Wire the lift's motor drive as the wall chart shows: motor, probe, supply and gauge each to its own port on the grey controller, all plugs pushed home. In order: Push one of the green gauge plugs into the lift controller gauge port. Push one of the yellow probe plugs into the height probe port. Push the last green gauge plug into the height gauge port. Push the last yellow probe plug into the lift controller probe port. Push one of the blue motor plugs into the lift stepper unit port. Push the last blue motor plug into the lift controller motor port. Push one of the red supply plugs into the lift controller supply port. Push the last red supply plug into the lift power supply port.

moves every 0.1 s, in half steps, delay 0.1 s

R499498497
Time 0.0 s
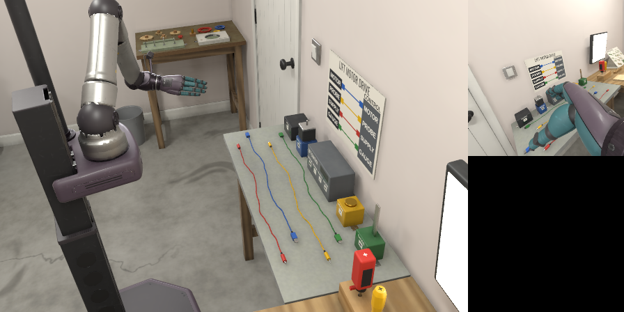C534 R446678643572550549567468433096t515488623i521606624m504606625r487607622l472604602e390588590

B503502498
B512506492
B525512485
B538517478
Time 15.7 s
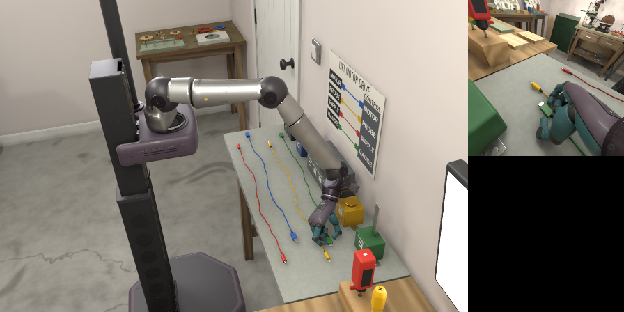C534 R558760500524589462415500447017t517525606i517569607m506543574r490540566l479539560e515646550

R497500501
Rt501504500i501495500
Rt501505500
R497502501i500495500
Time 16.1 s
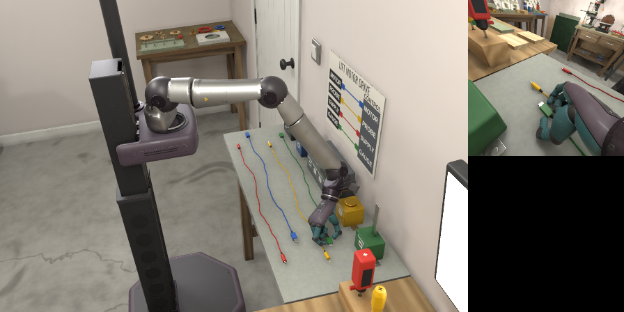C534 R558760500524589462415500447014t517526607i517567608m506543574r490540566l479539560e515646550

Ri500495500
R498500499501498498500
Rt500502500i501495500
Ri500499500
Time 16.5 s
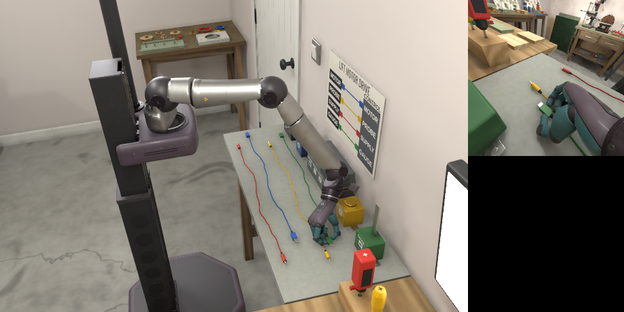C534 R558760500524589462415500447009t518529606i518563608m506543574r490540566l479539560e515646550

Rt500507497i501492496m500500499r500500499l500500499
Rt501515492i503485491m500500497r500500497l500500497
Rt502520489i504480488m500500497l501500497
Rm500500497r500500497
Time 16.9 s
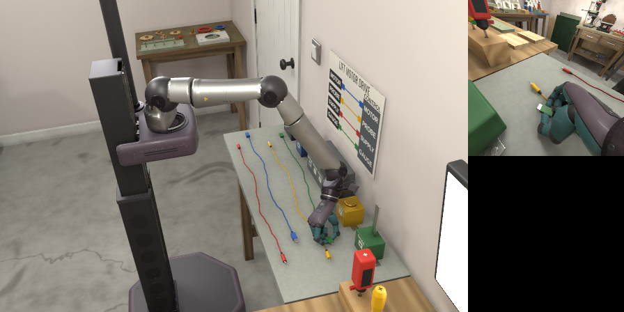C534 R558760500524589463416500446005t518532606i519560607m506543572r490540564l479539558e515645550

Rt502518490i503481489m500500497r500500497l501501498
Rt502514493i502485492m500500497r500500497l500500498
Rt501510495i501488494m500500497r500500497l500500498
Rt501512494i502487493m500500497r500500497l500500498
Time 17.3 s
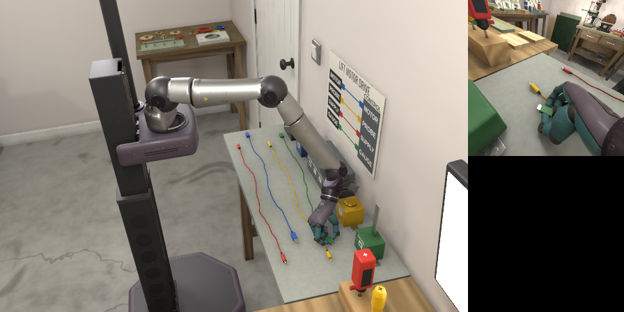C534 R558760500524589463416500446004t518533606i518560608m506543568r490540561l479540555e515645550

Rt501514493i503485492m500500497l500501498
Rt502516491i504483490m500500497r500501498l500501498
Rt502518490i504481489r500501498l500501498
Rt503520488i505480487m500501498
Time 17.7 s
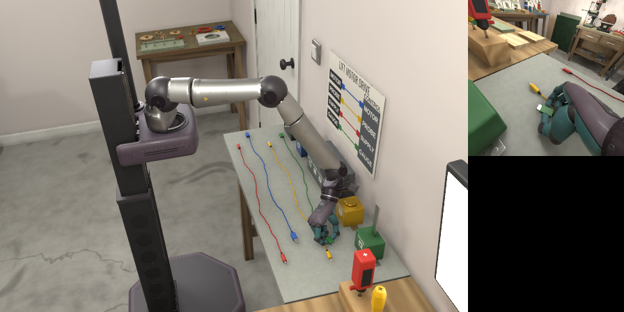C534 R558760500524589463416500446004t517533606i518560608m506543564r490540558l479541552e515645550

Rt503521487i505479486r499501499l500501499
R497494501m500502499
R497486501r500502499
R497472501
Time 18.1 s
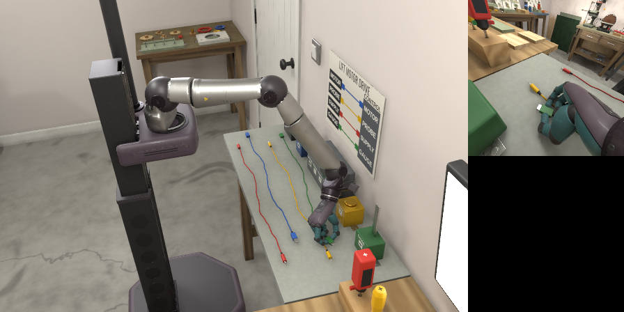C534 R558759500524589463416500446005t518533607i518560608m506545563r490542556l478542551e515645550

R497464501t502518490i504482489l500500499
R497462501t501513493i503486492m500500499r499501499l500501499
R500466500t501510495i502488494
R498478499
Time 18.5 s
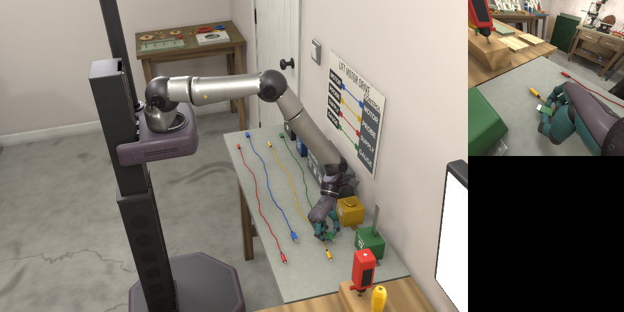C534 R557754500525589463416501446005t517533607i519560609m506545562r490543555l478543550e515640550

Rl500499500
hold
hold
R498480504500496500500
R497464510500492500500
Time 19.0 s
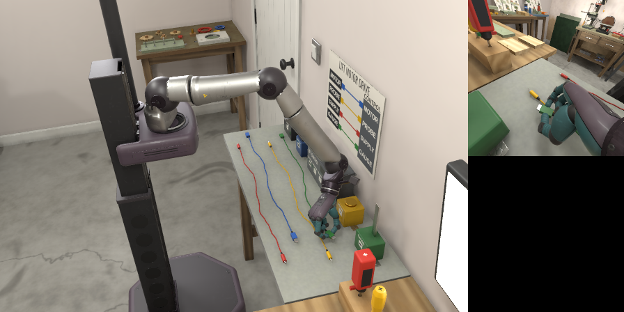C534 R558753500524589463416500446006t517532607i518560609m506545562r489543555l477542550e515638550

R496452525500480500500
R492452541500468500500
R488460560499458502500
R484468571501452503500e486432568
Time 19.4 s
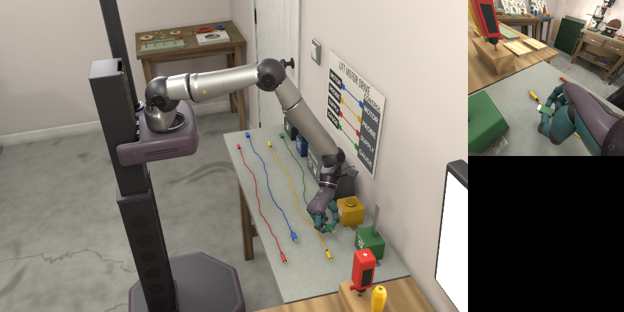C534 R557746504529589466423501437006t517532607i518560609m506545562r489543555l477542550e513628555

R481476581501450503500
R480484584502450501500t501511494i503487493m500500501
R479490586502450501500t501510495i503488494
R478496588502448501500
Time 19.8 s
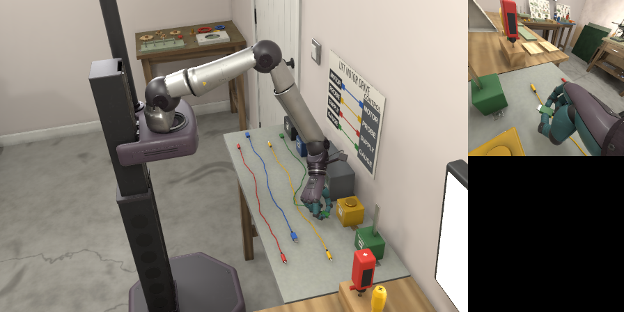C534 R556743515535590473440500420005t517532607i518560609m506545562r489543555l477542550e512621563

R478500588499448502500i500489494
R479506589499448502500t501511495i499488493
R481510590500450500500t501510495i500489493
R484514589502450501500e478504595
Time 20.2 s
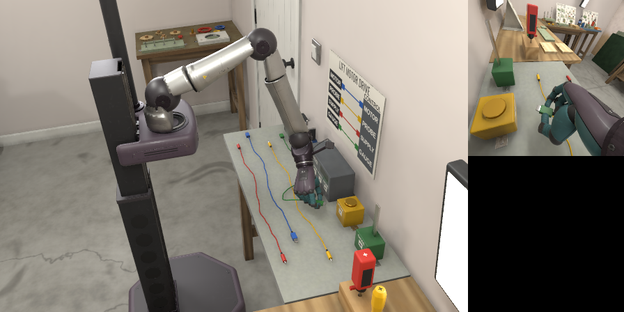C534 R553743531541590486468499405005t517532607i518560609m506545563r489543555l477542550e508616580

R488518586502450501500e477512597
R493522585501450503500e477522592
R501526578499450502500e481528578
R509530568500454500500e486534563
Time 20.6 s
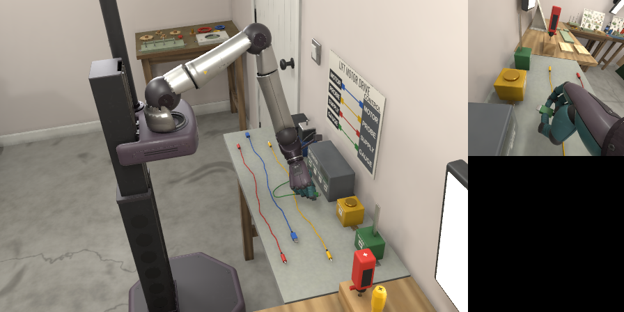C534 R551746544542590496491500400005t517532607i518560609m506545563r489543555l477542550e506617591

R516528550500462500500
R520522534500472500500
R517514518500482500500
hold
